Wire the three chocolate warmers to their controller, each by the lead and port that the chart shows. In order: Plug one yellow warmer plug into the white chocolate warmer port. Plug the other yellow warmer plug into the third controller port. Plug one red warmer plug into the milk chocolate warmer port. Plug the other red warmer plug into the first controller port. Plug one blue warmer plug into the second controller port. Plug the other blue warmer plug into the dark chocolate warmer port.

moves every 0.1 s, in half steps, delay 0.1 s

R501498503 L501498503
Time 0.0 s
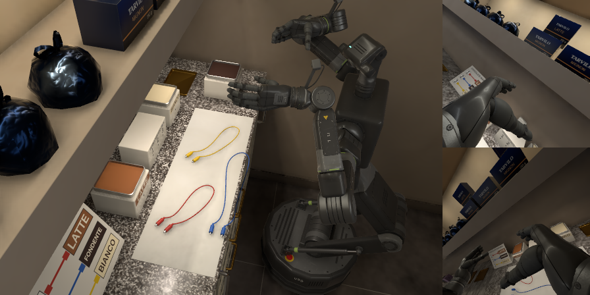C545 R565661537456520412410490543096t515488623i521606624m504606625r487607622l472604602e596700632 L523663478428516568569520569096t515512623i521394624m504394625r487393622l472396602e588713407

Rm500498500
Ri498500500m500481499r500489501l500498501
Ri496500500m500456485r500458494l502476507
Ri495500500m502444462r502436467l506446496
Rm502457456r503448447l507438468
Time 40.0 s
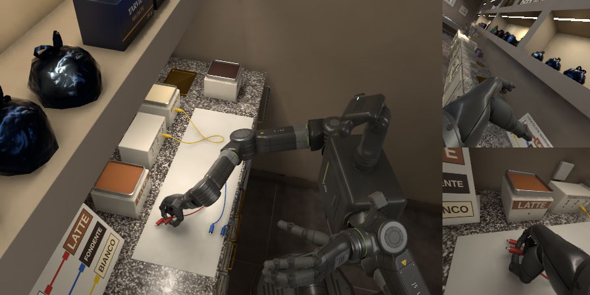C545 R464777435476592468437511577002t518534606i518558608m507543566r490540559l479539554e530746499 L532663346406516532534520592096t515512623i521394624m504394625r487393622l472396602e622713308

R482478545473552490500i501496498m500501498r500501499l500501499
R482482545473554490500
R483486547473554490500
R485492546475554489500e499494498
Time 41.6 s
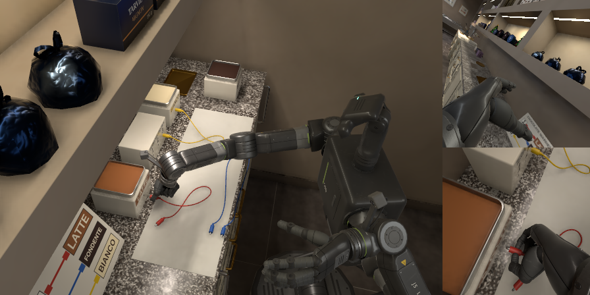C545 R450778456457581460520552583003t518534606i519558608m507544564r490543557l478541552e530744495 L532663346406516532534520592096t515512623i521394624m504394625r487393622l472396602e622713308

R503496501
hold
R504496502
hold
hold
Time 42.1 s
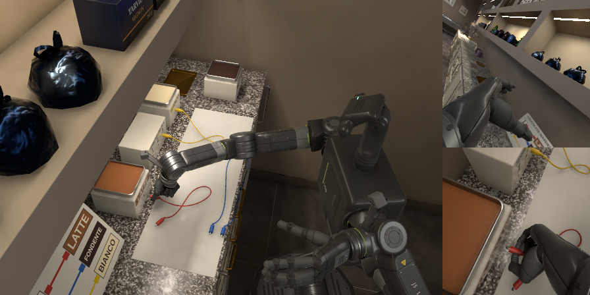C545 R451778456457581460520552583003t518534606i519558608m507544564r490543557l478541552e530744496 L532663346406516532534520592096t515512623i521394624m504394625r487393622l472396602e622713308

hold
R491500505497502499500
R483502507
R483500507
R485498506
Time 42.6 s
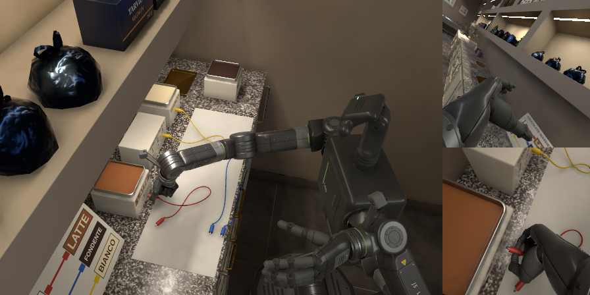C545 R448778457457581459521553582003t518534606i519558608m507544564r490543557l478541552e530742494 L532663346406516532534520592096t515512623i521394624m504394625r487393622l472396602e622713308

R487498505
R490496503
R495496503
hold
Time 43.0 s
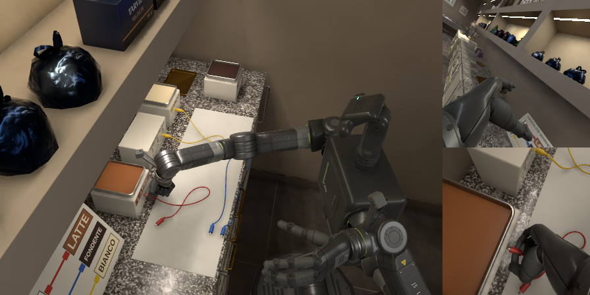C545 R446778457457581459521553582003t518534606i519558608m507544564r490543557l478541552e529740492 L532663346406516532534520592096t515512623i521394624m504394625r487393622l472396602e622713308

Rt501503498i501495497
Rt501504498i501494497m500500499r500500499
Rt501505497i501493496
Rt501506497i501492496l500500499
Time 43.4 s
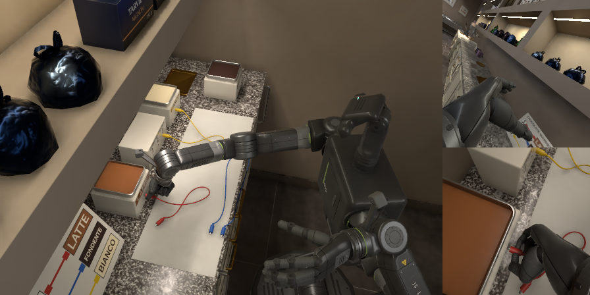C545 R446778457457581459521553582002t518534606i519558608m507544564r490543557l478541552e530740492 L532663346406516532534520592096t515512623i521394624m504394625r487393622l472396602e622713308

R498500504502502499500t501511495i502488493
R496500505t502513494i503486492
R493500504499504498500t502515493i503485491
R490498503499504498500e497472479
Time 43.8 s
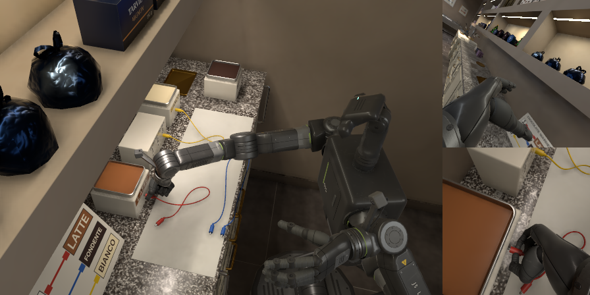C545 R446778458457581460522552583001t518534606i519557607m507544563r490543556l478541551e530739490 L532663346406516532534520592096t515512623i521394624m504394625r487393622l472396602e622713308

R488498503498504497500i503486492e500464468
R484496505499504498500m500501499e502462460
R484498505499504498500e506460450
R482498506
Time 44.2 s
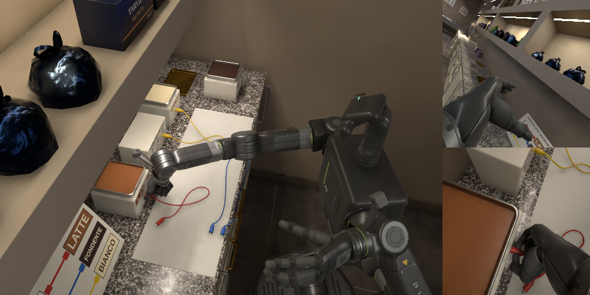C545 R444778458458582461526552581001t516535606i518557607m507545563r490543556l478541551e530733483 L533663346406515532534520592096t515512623i521394624m504394625r487393622l472396602e622713308

hold
hold
hold
R495498503501498502500
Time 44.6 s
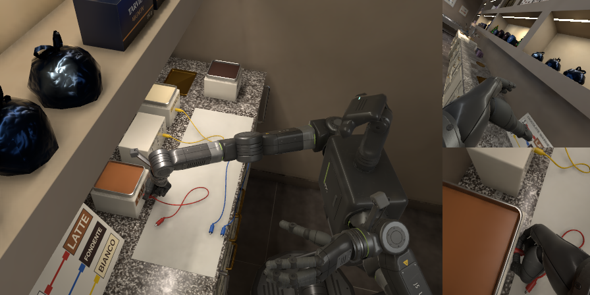C545 R443778458458582461527552581001t516536605i518558608m507545562r490543556l478541551e531729479 L533663346406515532534520592096t515512623i521394624m504394625r487393622l472396602e622713308

R502498503500494504500
R506500503500492504500e489534572
R511500503500492504500
R511500503
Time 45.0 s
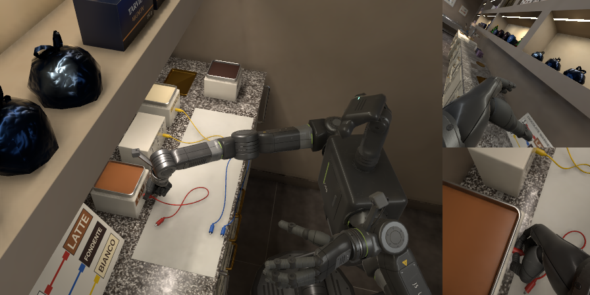C545 R444778458457581460522552582001t517535606i518557608m507545562r490543556l478541551e529735490 L532663346406516532534520592096t515512623i521394624m504394625r487393622l472396602e622713308

Rt502514491i503485491
Rt501513492i503487492
Rt501515491i503486491
hold
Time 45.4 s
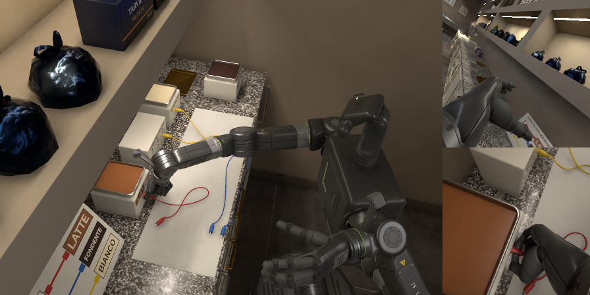C545 R444778458457581460521552582002t518534606i519557608m507545562r490543556l478541551e529736492 L531663346406516532534520592096t515512623i521394624m504394625r487393622l472396602e621713308

R505498501t500508496i501493496
Rt501500500i500499500
R504498502t500499500i500501500
Rt500498500i500501500
R508492505t500498499i500502499
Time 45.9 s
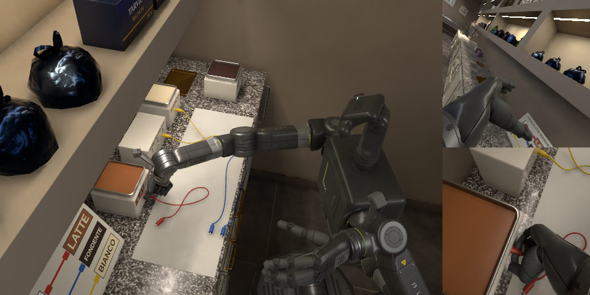C545 R444778458457581460521552582004t518533607i518558608m507545562r490543556l478541551e529736492 L532663346406516532534520592096t515512623i521394624m504394625r487393622l472396602e622713308

R518480510t500497499i500502499
R537466511500498500500t499494500i499508499m500499504r500500503l500499503
R560456507503496501500t499496500i499507500m500498507r500499504e501508569
R561462497508484502500m500499508r500497504l501498506
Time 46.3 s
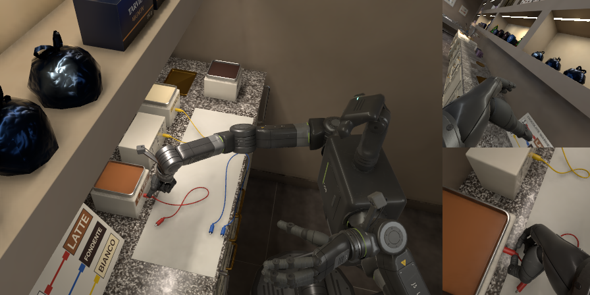C545 R453772459457581460519551584013t517527606i517566607m507544567r490542559l478540553e529737501 L532663346406516532534520592096t515512623i521394624m504394625r487393622l472396602e622713308

R541482487517464506500m500499507r500498505
R520498479524450509500t500501500m499500505r500500504l500500503
R509504476527444510500r500500504l500500502
R507506477528444509500m500500502
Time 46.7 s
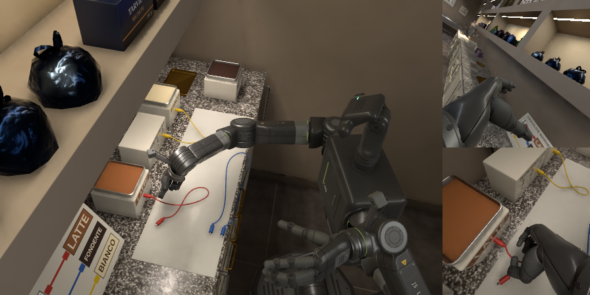C545 R457771455465585460491539592012t517528606i517566607m506543573r490541564l478540557e529738506 L532663346406516532534520592096t515512623i521394624m504394625r487393622l472396602e622713308

R507506480527444510500m500500501r500500502l501500502
R507504477527444510500e501492513
R507504477528444512500l501500501
R509504476528444512500
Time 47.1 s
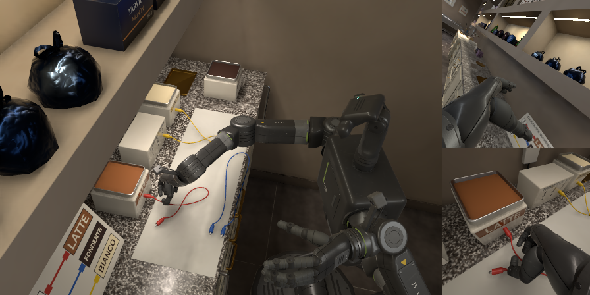C545 R458773450474590466449517584012t517528606i517567607m506543574r490541566l479539559e529737508 L532663346406516532534520592096t515512623i521394624m504394625r487393622l472396602e622713308

R509508476527444510500
R511518471524450509500
R514538461518458508500
R514542464512472505500
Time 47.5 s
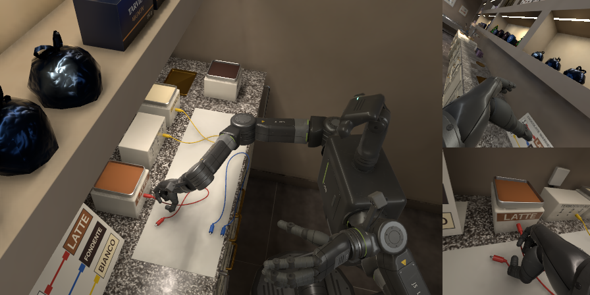C545 R460777445478594472426503567012t517528606i517567607m506543574r490541566l479539559e529739510 L532663346406516532534520592096t515512623i521394624m504394625r487393622l472396602e622713308

R508524479
R504504495501498502500
hold
hold
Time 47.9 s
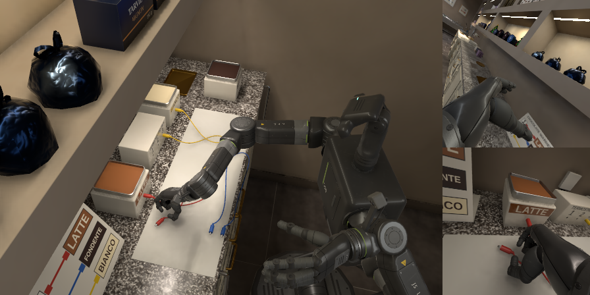C545 R461780442478594474422500563012t517528606i517567607m506543574r490541566l479539559e530740509 L532663346406516532534520592096t515512623i521394624m504394625r487393622l472396602e622713308

hold
hold
R486510492e500500484
R472522484498498501500e497502472
R474528483
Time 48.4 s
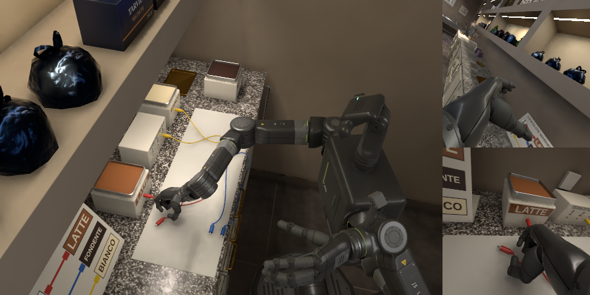C545 R460782441479594473422500563012t517528606i517567607m506543574r490541566l479539559e529740506 L532663346406516532534520592096t515512623i521394624m504394625r487393622l472396602e622713308

R483528487
R493522492
R499516498
Rr500499501
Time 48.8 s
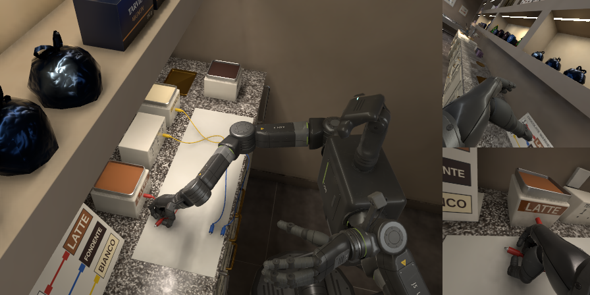C545 R456787438479594473422500562012t517528606i517567607m506543574r490541566l479539559e529743503 L532663346406516532534520592096t515512623i521394624m504394625r487393622l472396602e622713308

R504502502
Rr499499501
R501500502r499500500
Rt500499501
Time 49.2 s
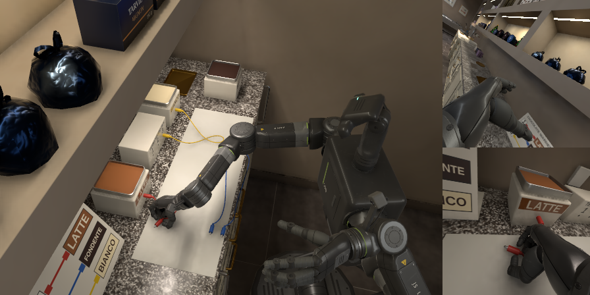C545 R457788438478594473422500562012t518528606i517567607m506543574r490540567l479539559e529743503 L532663346406516532534520592096t515512623i521394624m504394625r487393622l472396602e622713308

hold
Rt500504501i501495501
hold
Rt500504500
Ri500495500
Rt500502500i500494500
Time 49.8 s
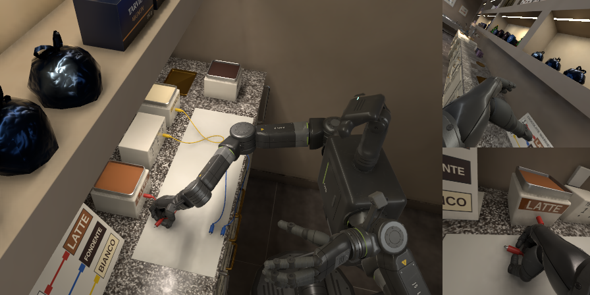C545 R457788438478594473422500562006t518532606i518562608m506543574r490540567l479539559e529743503 L532663346406516532534520592096t515512623i521394624m504394625r487393622l472396602e622713308

hold
Rt500499500i500499499
Rt500503498i501496497m500500499r500501499
Rt500507497i501493496m500500497r501500497l500500497
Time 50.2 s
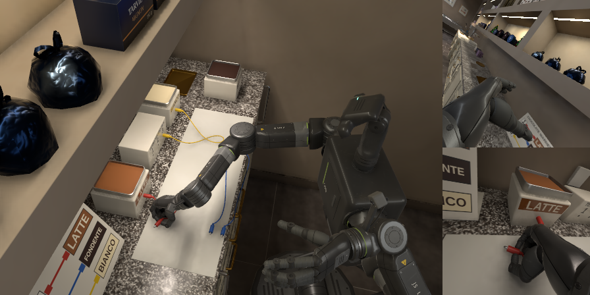C545 R456788438478594473422500562003t518532606i518558608m506543574r490540566l479539559e529743503 L532663346406516532534520592096t515512623i521394624m504394625r487393622l472396602e622713308

Rt501509496i502491496
R501488506497504499500t500507497i501493497m500500497r500500497
R502470511495508499500t500508497i501492497m500500497r500500497l501501498
R502452520493512500500t500505498i500494498m500500497r500500497l501501498
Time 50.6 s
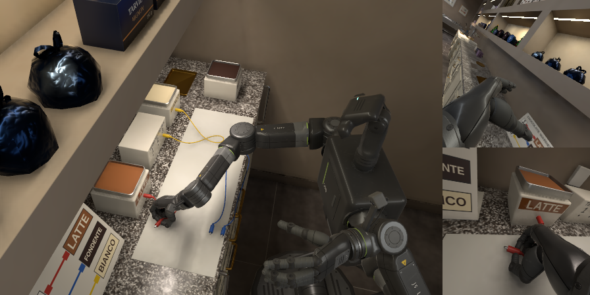C545 R457787439478594472423501563002t518534606i519557607m506543570r490540563l479539557e529742504 L532663346406516532534520592096t515512623i521394624m504394625r487393622l472396602e622713308

R504446530492518498500t501503499i501496499m500500497r500500497l501501498
R510448552486526496500i501495498m500500497r500500497l500500498
R519452575481534495500t500504498m500500497l500500498e506484557
R522458596476542495500r500501498e510488573
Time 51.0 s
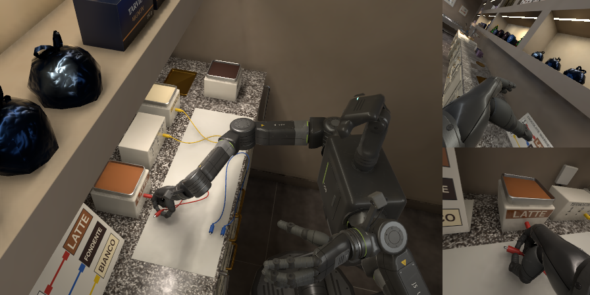C545 R458776448475591468435509576002t518534606i518557609m506543566r490540559l479540554e530739511 L532663346406516532534520592096t515512623i521394624m504394625r487393622l472396602e622713308

R520464604475546494500t500505498i501494497m500501498r500501498l500501498
R517472608475546494500t500506497i501493496m500501498
R515478607476546491500t501507497i502492496r499501498
R508486609476546491500t501508496i502491495m500501499l500501499e522502561
